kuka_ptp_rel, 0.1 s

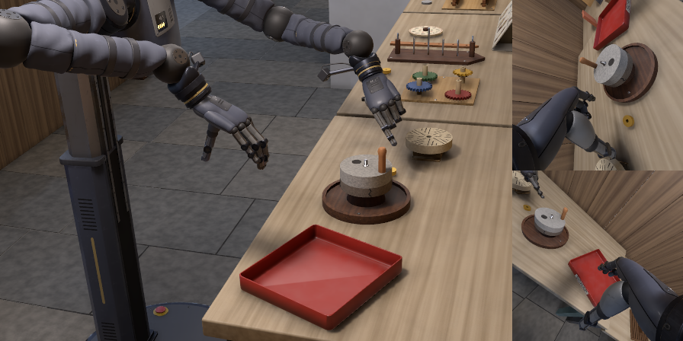R joints 25 100 -47 144 41 -51 69, 371 -328 221, 0 0 -100, 100 0 0, 96, tips 15 -12 123, 21 106 124, 4 106 125, -13 107 122, -28 104 102. L joints 50 26 -59 79 59 -51 -41, 635 66 115, 36 8 -93, -27 96 -2, 71, tips 15 12 123, 15 -106 124, 6 -44 74, -10 -40 66, -21 -39 59. Torso joints 831. Camera 788 -1635 859, -25 86 -44, 97 24 -6

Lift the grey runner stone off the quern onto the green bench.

L: PTP_REL {A1 -0.04, A2 -1.51, A3 0.73, A4 2.00, A5 -6.78, A6 -4.05, A7 11.17}
L: GRIP(71.8)
